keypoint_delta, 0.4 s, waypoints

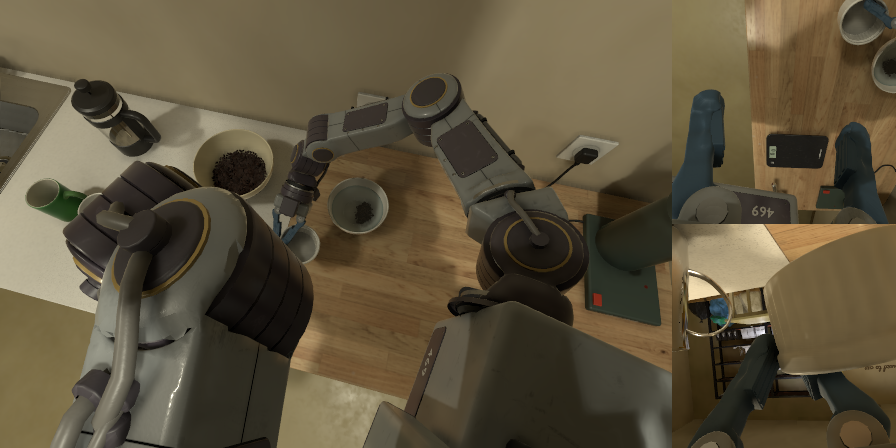R -117 670 231, -35 58 -74, 93 11 -35, 4. L -104 351 63, 0 100 0, 44 0 90, 72. Base. Camera 789, 0 93 36, 100 0 0

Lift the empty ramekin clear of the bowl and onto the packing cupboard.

R488578502515500492506495494 L500500500500500500500500500
